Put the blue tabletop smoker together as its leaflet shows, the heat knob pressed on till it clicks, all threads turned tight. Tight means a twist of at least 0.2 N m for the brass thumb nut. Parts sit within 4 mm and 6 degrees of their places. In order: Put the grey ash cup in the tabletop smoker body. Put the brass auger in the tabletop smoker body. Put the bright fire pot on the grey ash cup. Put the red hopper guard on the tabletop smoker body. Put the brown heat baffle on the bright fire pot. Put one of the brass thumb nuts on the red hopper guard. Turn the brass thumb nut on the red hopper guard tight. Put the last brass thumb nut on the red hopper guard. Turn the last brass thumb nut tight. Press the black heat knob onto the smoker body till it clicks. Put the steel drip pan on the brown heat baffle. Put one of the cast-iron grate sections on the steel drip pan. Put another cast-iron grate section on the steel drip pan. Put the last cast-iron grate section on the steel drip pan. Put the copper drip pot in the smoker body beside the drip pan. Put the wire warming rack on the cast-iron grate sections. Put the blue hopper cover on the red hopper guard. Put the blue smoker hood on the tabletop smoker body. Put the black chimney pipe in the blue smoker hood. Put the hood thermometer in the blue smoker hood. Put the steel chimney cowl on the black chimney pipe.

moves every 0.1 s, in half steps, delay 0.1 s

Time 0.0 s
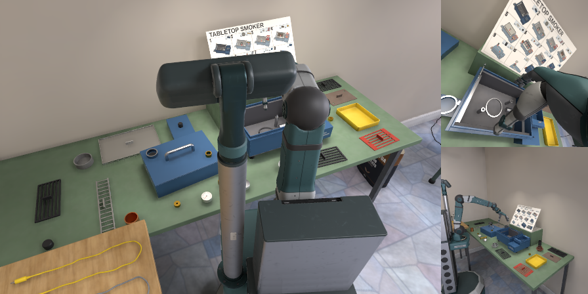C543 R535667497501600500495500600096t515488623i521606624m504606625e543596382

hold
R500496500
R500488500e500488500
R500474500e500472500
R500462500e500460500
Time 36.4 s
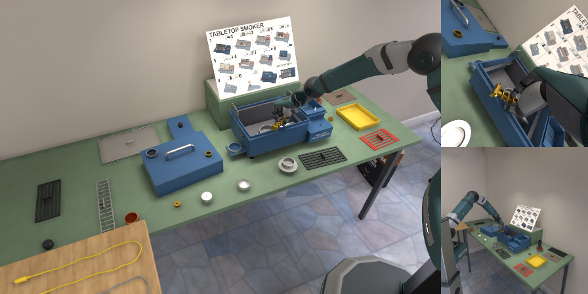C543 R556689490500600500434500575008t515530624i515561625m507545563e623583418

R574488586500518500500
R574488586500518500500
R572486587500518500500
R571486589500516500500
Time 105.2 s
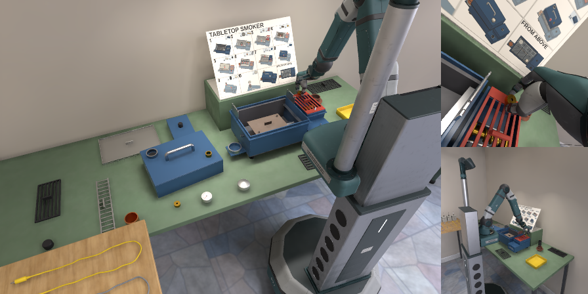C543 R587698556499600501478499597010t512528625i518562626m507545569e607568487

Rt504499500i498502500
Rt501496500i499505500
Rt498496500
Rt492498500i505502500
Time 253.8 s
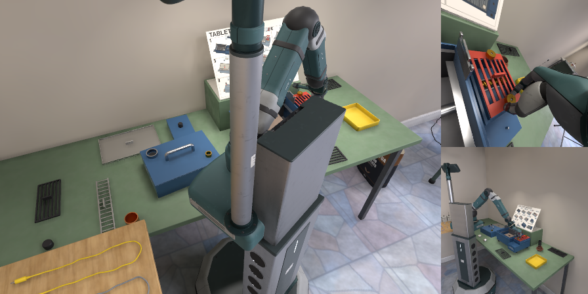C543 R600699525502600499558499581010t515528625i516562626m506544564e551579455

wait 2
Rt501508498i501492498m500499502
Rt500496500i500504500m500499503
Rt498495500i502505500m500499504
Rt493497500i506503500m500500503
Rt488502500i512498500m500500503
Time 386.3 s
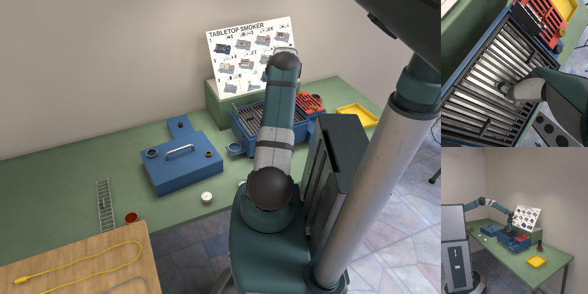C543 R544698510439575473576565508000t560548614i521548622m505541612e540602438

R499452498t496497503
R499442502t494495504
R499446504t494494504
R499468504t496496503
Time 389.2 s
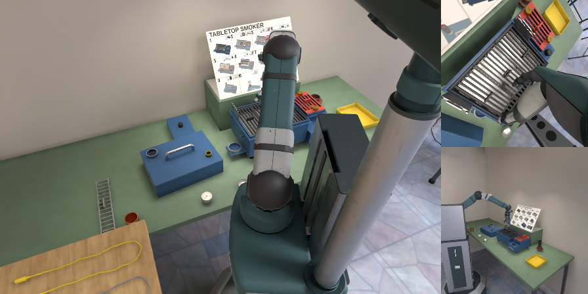C543 R536679503443576469573564523072t515505625i524590626m506593625e534585428

R429510442513464501500t500503500i500501500m501500500
R432510443513464501500t500509500i500498500m500498500
R432512445510464499500t500501500i500499500m500497500
R435512447510464499500t500507500i500495500m500495500
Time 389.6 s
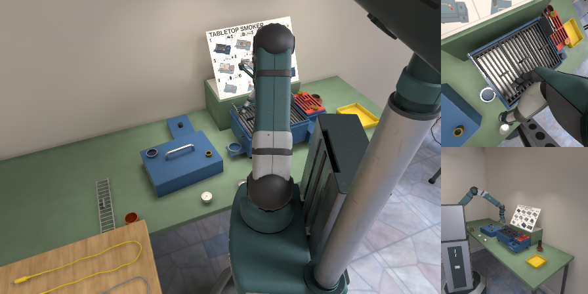C543 R521681490452579462564561547065t515509625i524588626m507590625e527575418

R435512449512464499500t500496500i500499500m500498500
R435512449512464499500i500501500
R435512449510464499500i500502500
R437512448510464499500
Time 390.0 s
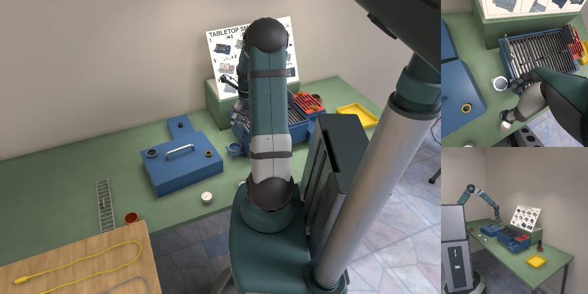C543 R507684478463583458548556568061t515510625i524585626m507586625e521569410

R437512450510464499500
R437510450510464499500
R437512450510464499500
R438512452510464499500
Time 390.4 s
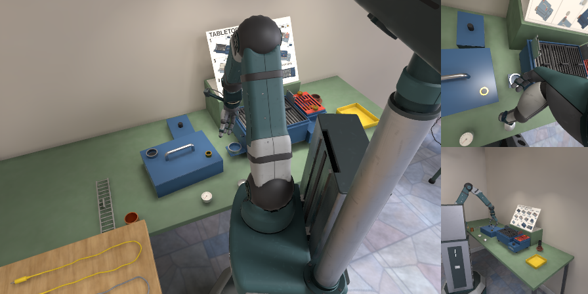C543 R494687467476586456527550583064t515508625i524586626m507586625e516565404

R440512452510464499500
R440512452510464499500
R440512452510464499500
R440512453511464501500
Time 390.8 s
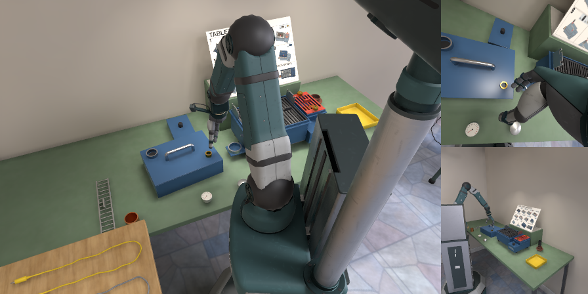C543 R482690456488590458503543590064t515508625i524586626m507586625e512564399

R440512453511464501500
R440512452511464501500
R440512452511464501500
R442512451511464501500
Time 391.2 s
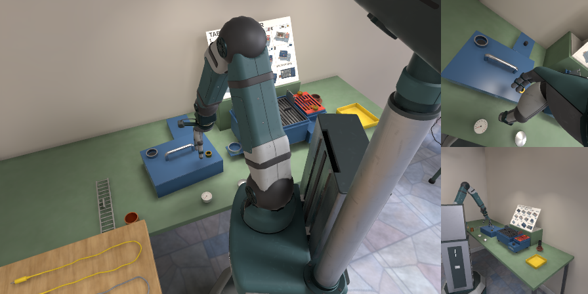C543 R471693447499593464477535591064t515508625i524586626m507586625e507563395

R442512451511464501500
R442512451511464501500
R442514451511464501500
R442514451511464501500
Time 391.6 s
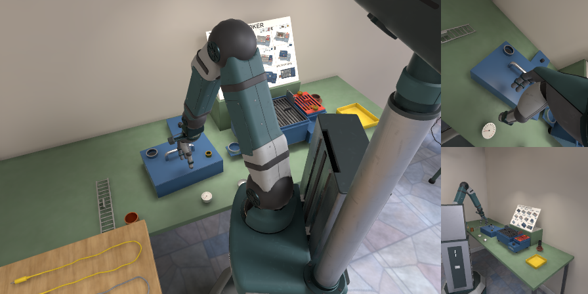C543 R460695437507596473453527584064t515508625i524586626m507586625e502563392

R443512449511464501500
R443512449511464501500
R443512449511466503500
R441512449511466503500
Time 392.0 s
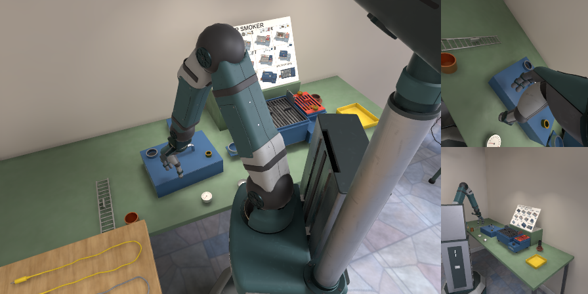C543 R448698427513598484431521569064t515508625i524586626m507586625e496564390

R441512447511464503500
R443514447512464505500
R443514447512464505500
R442512445512464505500
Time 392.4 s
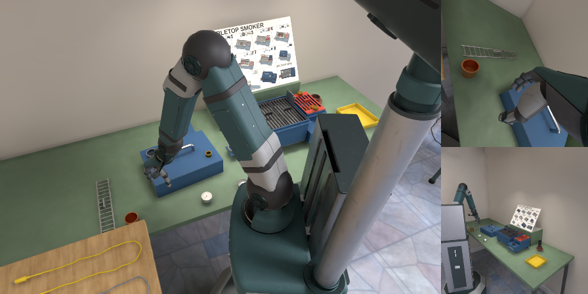C543 R437701418513599496415513550064t515508625i524586626m507586625e489566387

R440512443512464505500
R440514443512466507500
R440516443514466507500
R442518443514466507500
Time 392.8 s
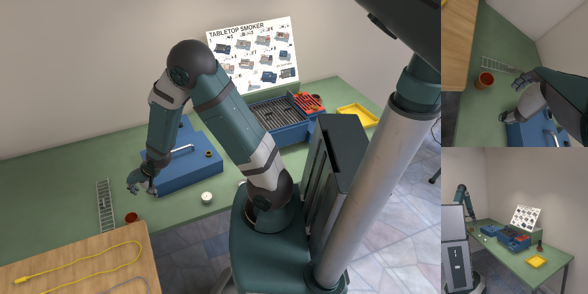C543 R424704407509599509404506527064t515507625i524586626m507586625e482569383

R445530448512470505500
R453542454510474506500
R469548469507484504500
R487544483503492503500
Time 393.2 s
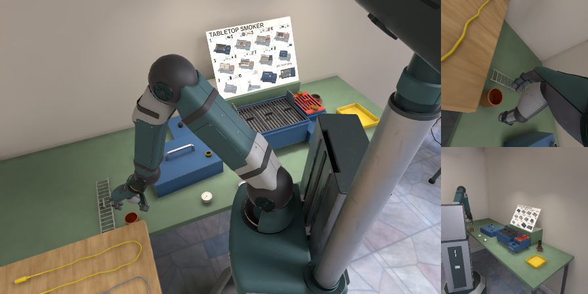C543 R413710397502598520400501504064t515507625i524586626m507586625e472576380

R497526495
hold
R499500498
hold
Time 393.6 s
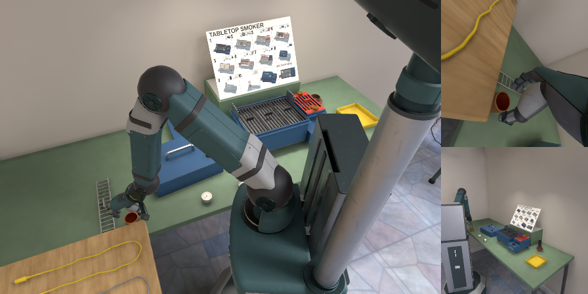C543 R411716395500598521400500501064t515507625i524586626m507586625e466581380

hold
hold
R501512502
R501526502
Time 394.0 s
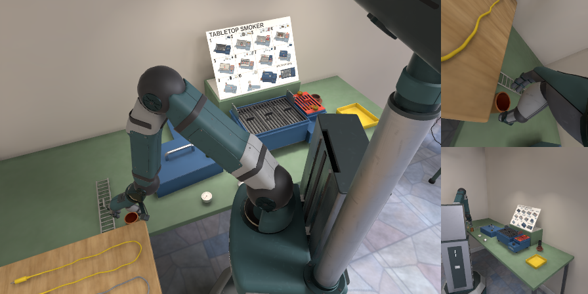C543 R411717395500598521400500501064t515507625i524586626m507586625e466581380

R501534502
R501532502
R500526500
R500520500
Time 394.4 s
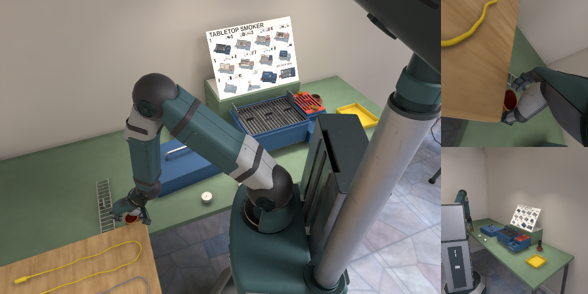C543 R411723395500598521400500501064t515507625i524586626m507586625e462585381

R500510500
hold
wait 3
R502502499
hold
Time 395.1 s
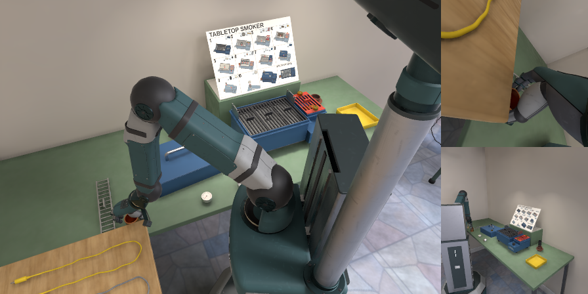C543 R411725395500598521400500501064t515507625i524586626m507586625e460588382

hold
hold
Rt500504500i500496500m500495500
hold
Rt500504500i500495500m500495500
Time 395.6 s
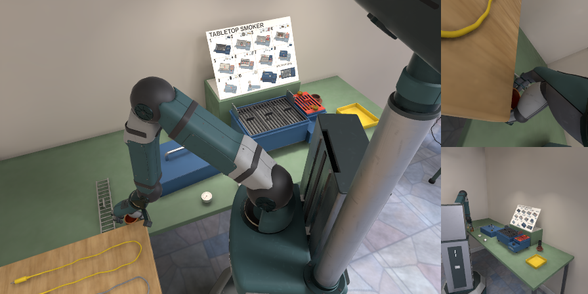C543 R411726395500598521400500501060t515509625i524584626m506584625e460588382

Rt500504500i500495500m500495500
Rt500504500i500495500m500495500
Rt500504500i500495500m500495500
Rt500504500i500495500m500495500
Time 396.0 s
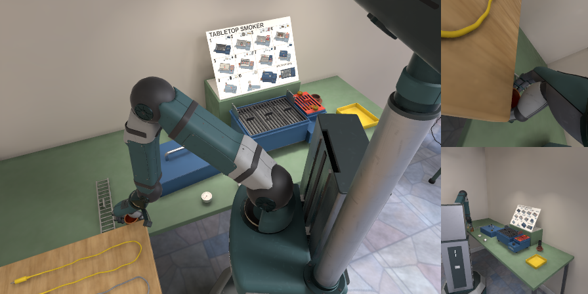C543 R411726395500598521400500501050t515514625i524578626m506578625e460588382

Rt500504500i500495500m500495500
Rt500500499i500499500m500499500
Rt501512498i500495499m500495498
Rt502524495i499490498m500490497
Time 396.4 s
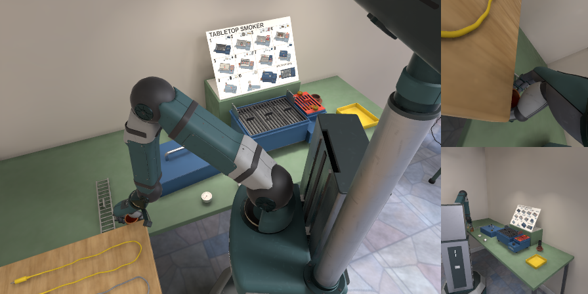C543 R411725395500598521400500501046t515514624i524576626m506575626e460588382

Rt502532492i499485497m499486495
R503484503499502498500
R506460507t502532492i498483496m499484495
R520440520500506500500t502531492
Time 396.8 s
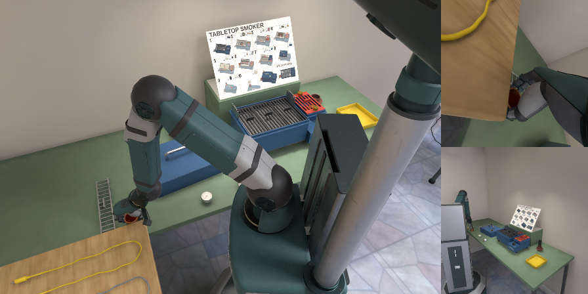C543 R412723395501598521400501501042t515518624i524575625m506574625e461587382

R539434538500512500500
R558440555500518500500
R569452567500522500500
R575462574500526500500
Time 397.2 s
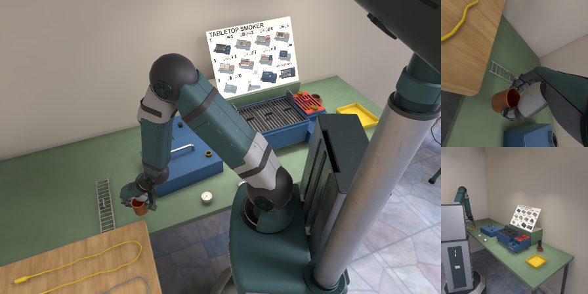C543 R421710404502598520401500511042t515517624i524574625m505574625e473576383

R578468579500528500500
R581472580502528499500
R581476582501528498500
R581480582499530498500
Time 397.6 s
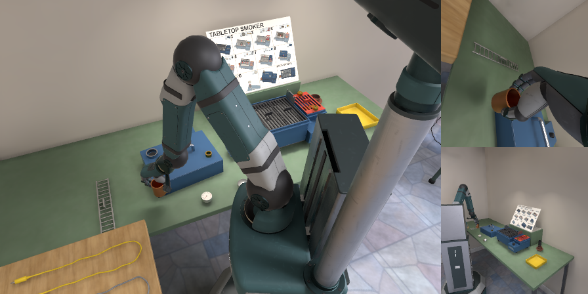C543 R437704420506598519405500531042t515517624i524574625m505574625e485569388

R583486582500532500500
R586490585502532499500
R586492585501532498500
R586492585501532498500
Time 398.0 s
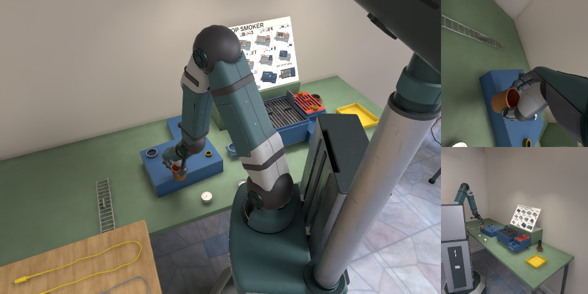C543 R454701436510598517415500552042t515517624i524574625m505574625e495566393

R586494585502532499500
R588494583502530499500
R588494583501530498500
R588496585501530498500
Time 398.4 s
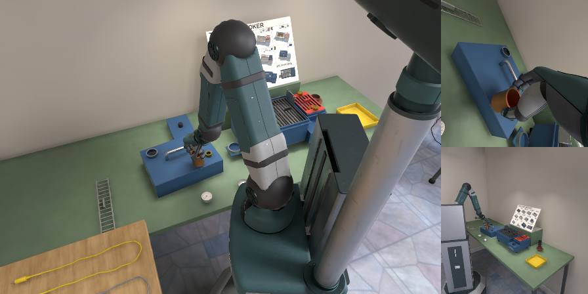C543 R471699453514598515429500570042t515517624i524574625m505574625e503565398

R588500585502528499500
R588500583502528499500
R589500582499526498500
R587504581499524498500
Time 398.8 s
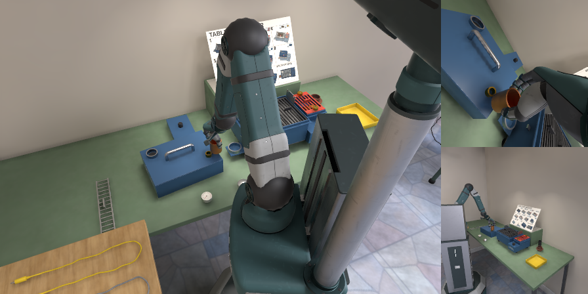C543 R488699470517598511445500583042t515517624i524574625m505574625e510567405

R584512577502522499500
R572526564502518499500
R553542546502512499500
R532548527502508499500
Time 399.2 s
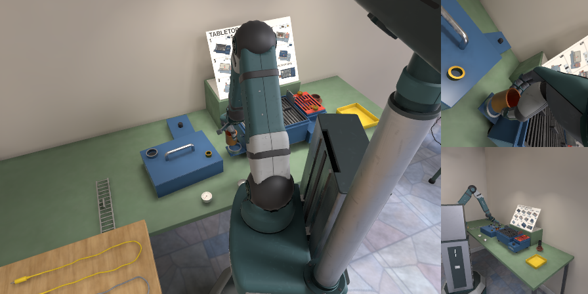C543 R504703485519598508458500591042t515517624i524574625m505574625e516572414

R516542512
R507526504
hold
hold
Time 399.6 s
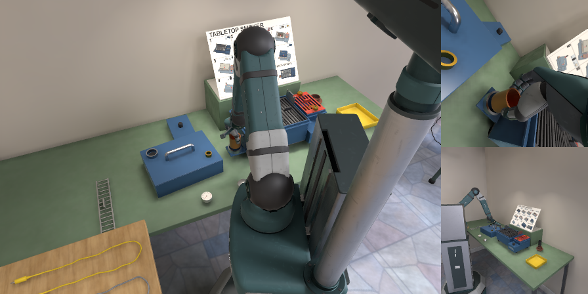C543 R506710487519598508460500592042t515517624i524574625m505574625e517578421

R500500500
hold
R500502500498502501500
R501506502499504502500
R499510502499506502500
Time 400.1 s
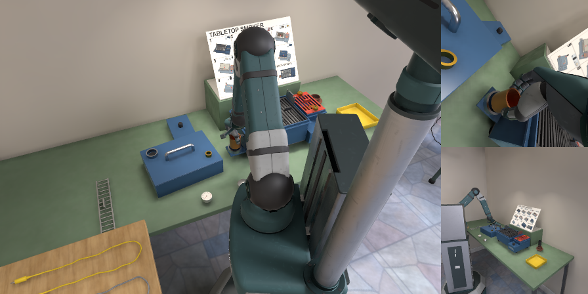C543 R507711487518598508461500592042t515517624i524574625m505574625e517579422

R499510502499504502500
R500510500
R500512500
R500512500
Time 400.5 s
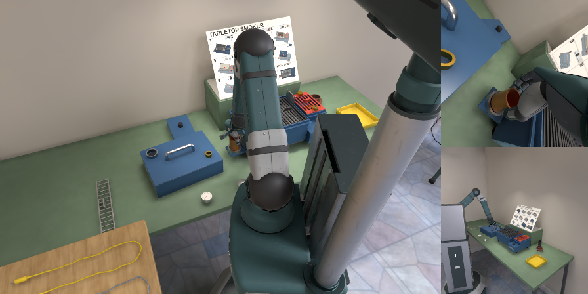C543 R506713488517598507463500593042t515517624i524574625m505574625e517580423

R500510500498502501500
R500510500
R500512500
R500512500t501532491i498483496m501485496
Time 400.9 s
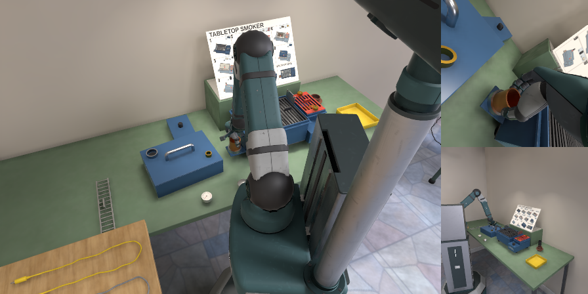C543 R506716488517598506463501593042t515517624i524574625m505574625e516582425

hold
hold
R500500500
hold
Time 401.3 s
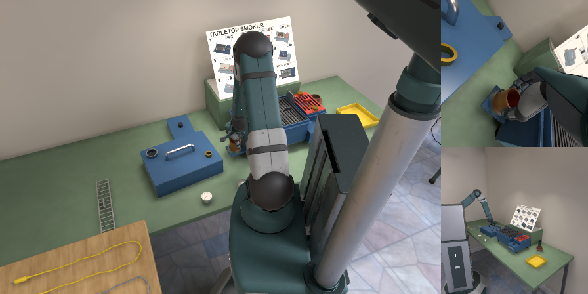C543 R506717488517598506463501593042t514517624i524574625m507574625e516583426

hold
hold
R500500500
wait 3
Rt503526494i498486497m500487496
Rt501510499i499495499m500495499
Rt500499500i500501500m500501500
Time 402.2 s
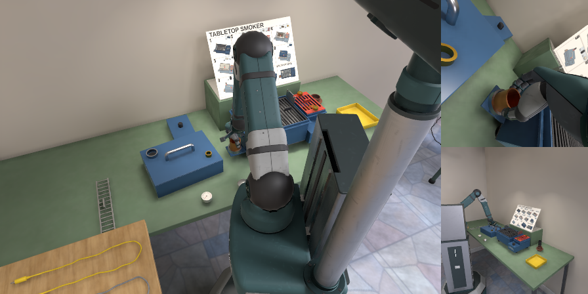C543 R507717488517598506463501593042t514517624i524574625m507574625e516583426

Rt500497500i500503500m500503500
Rt500496500i500505500m500505500
Rt500492500i500510500m500510500
Rt501494500i500507500m500507500
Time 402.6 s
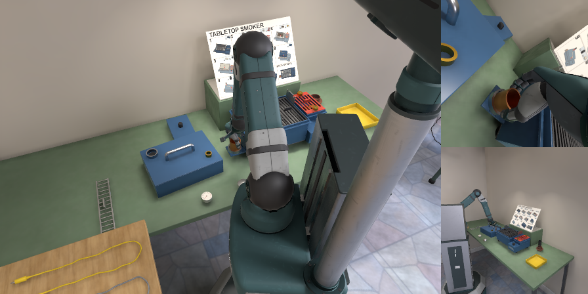C543 R507717488517598506463501593050t514513624i524578625m507578625e516583426

Rt501497500
hold
Rt500501500m499500500
hold
Rt500501500
hold
R500498500
R500488500
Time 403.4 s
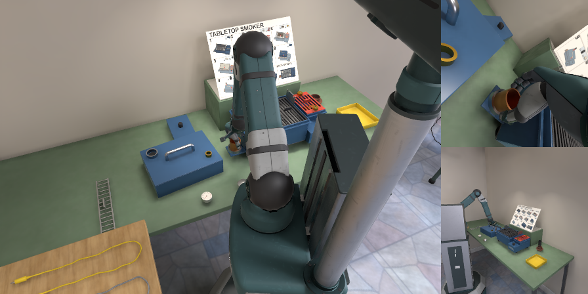C543 R507717488517598506463501593060t515509624i524584625m506584625e516583426

R498474499
R498466499
R499466498500500500500
R500478500
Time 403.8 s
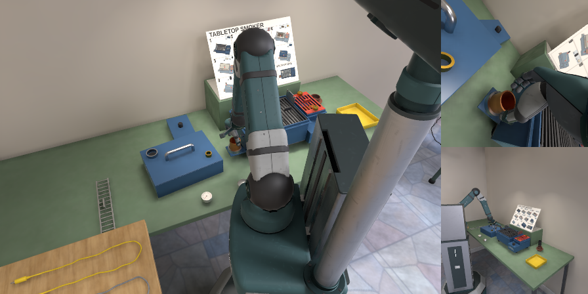C543 R506711488517598506463501593060t515510624i524584625m506584625e517579423

R500490500
hold
hold
Rt507504500i497495500m498495500
Rt514519500i498491501m498491501
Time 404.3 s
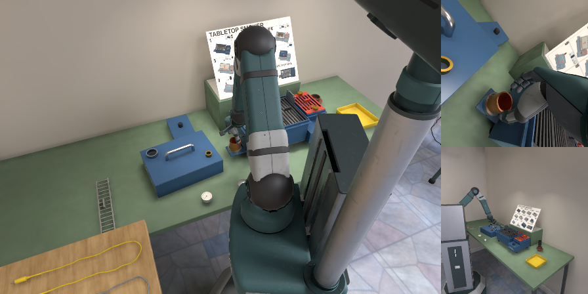C543 R506709488517598506463501593060t515510624i524584625m506584625e517577420

Rt513519500i500491501m498486498
Rt511527495i501491501m499485496
Rt509527492i500489500m500485495
Rt507526490i499489499m501486494
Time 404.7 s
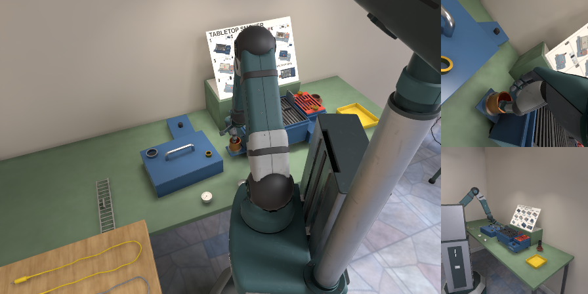C543 R506709488517598506463501593028t529529624i523575626m504570624e517577420

Rt505521491i499488498m501488495
Rt503517492i499488497m500489495
Rt503510495i499489498m500490496
Ri499490497m500490496
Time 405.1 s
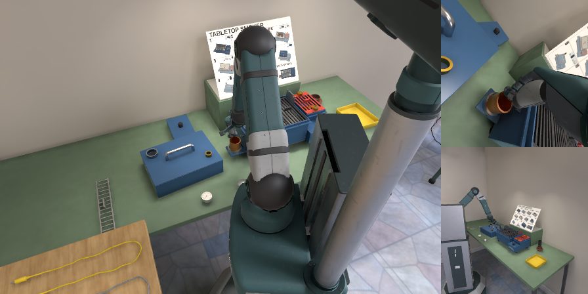C543 R506709488517598506463501593000t536557613i522560625m505554617e517577420

Rt502502499i499491498m501490496
Rt502501499
R499496498
R490476494498500501500t502501499i500498499
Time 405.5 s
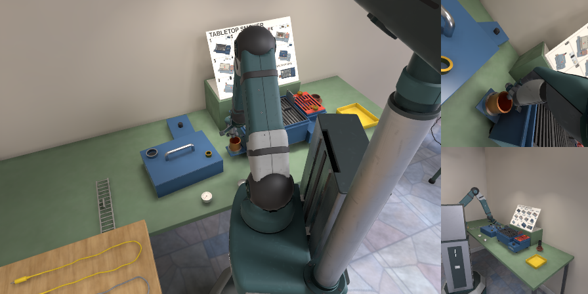C543 R506709488517598506463501593000t539562611i521549622m505542613e517577420

R479458489497500503500
R454456475491500506500t502500500
R430464462488498509500t502500500
R416476454484498510500
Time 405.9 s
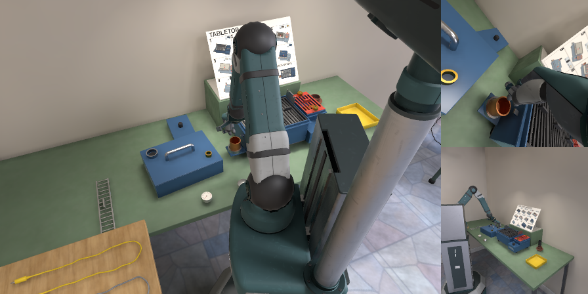C543 R501702485514599503463503593000t541563610i521547621m505541612e516572414

R408484449482498509500t502500499
R405488450482498509500
R402490449482498509500t502500499
R400490447481498507500
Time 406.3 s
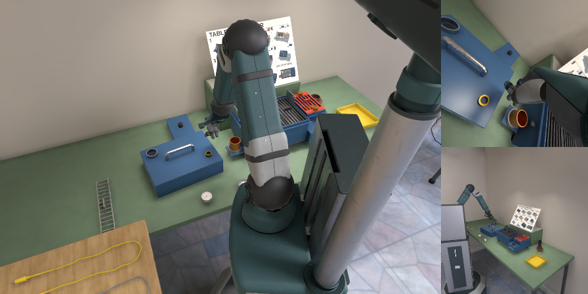C543 R483698474508599491461511591000t544563609i521547621m505541612e510569408

R400490447481498505500t502500500
R400490447482498503500t502500500
R400490447482498503500
R399492446482500501500
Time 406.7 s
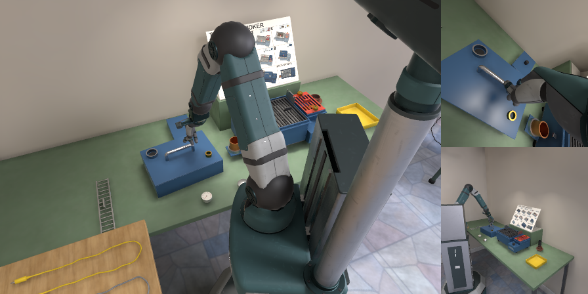C543 R462696462505597478459522589000t546563609i521547621m505541612e502568403

R399494446484500500500
R399500446483500498500
R401508445485500498500
R402514447484502496500
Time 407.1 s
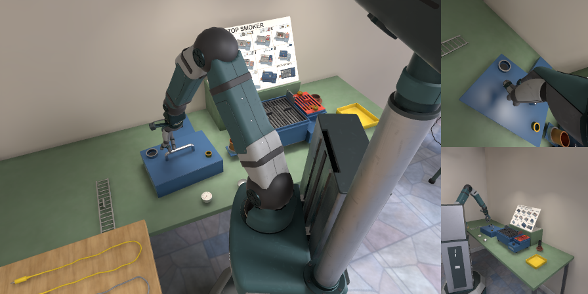C543 R442694451506594465459534585000t547563609i521547621m505541612e493571401

R402520447486502495500
R404526448486502495500
R406528448488504493500
R406528448488506493500
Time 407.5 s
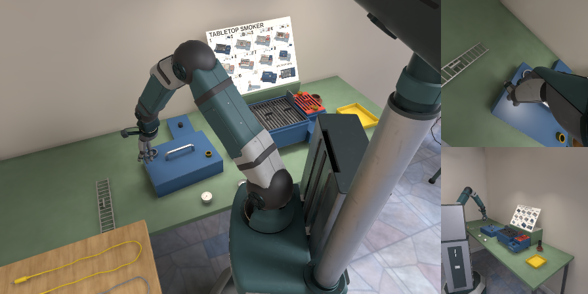C543 R421698439509589455462544581000t547563609i521547621m505541612e480578400

R406530448490506492500
R406530448492506492500
R408530447491506490500
R413536450493506489500
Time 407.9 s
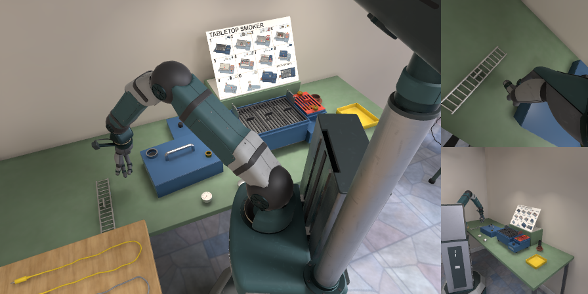C543 R401705428513584448468554578000t547563609i521547621m505541612e466589398

R418546455494506491500
R437560465496506493500
R459566478497504497500
R479560489499504498500
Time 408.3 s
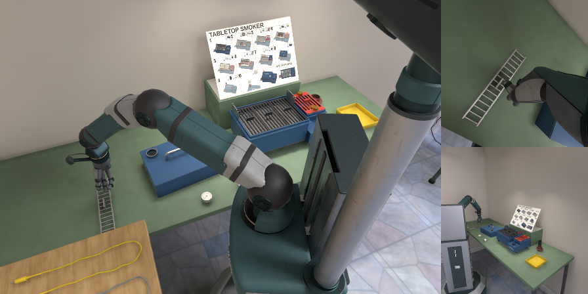C543 R385714418517580443476560577000t547563609i521547621m505541612e454607396

R491548496500502500500
R498526499
R500508500
hold
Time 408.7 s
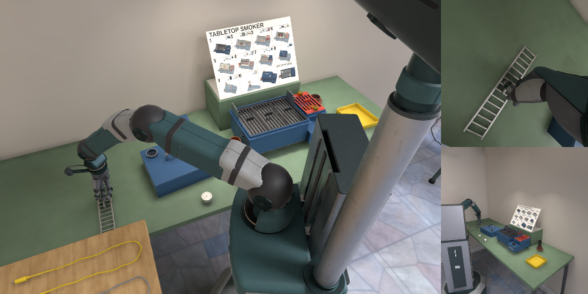C543 R381725416517580442478560577000t547563609i521547621m505541612e450616396

hold
R501512504
R501526504
R501534502
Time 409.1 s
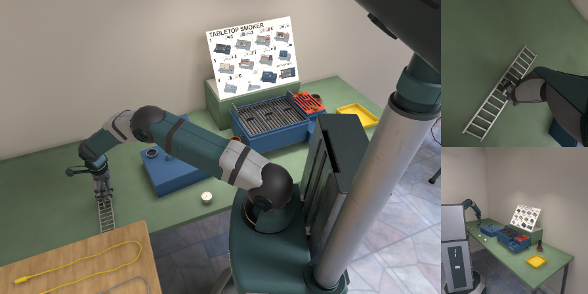C543 R382727416517580442478560577000t547563609i521547621m505541612e450618396

R501532502
R500526500
R500518500
R500512500
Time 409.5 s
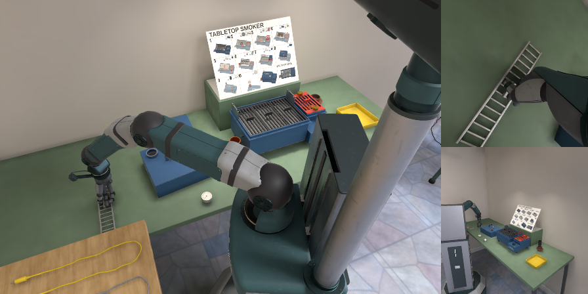C543 R382733417517580442478560577000t547563609i521547621m505541612e449622397

hold
Rt500498502
Rt501496503
hold
R500498500t500497503
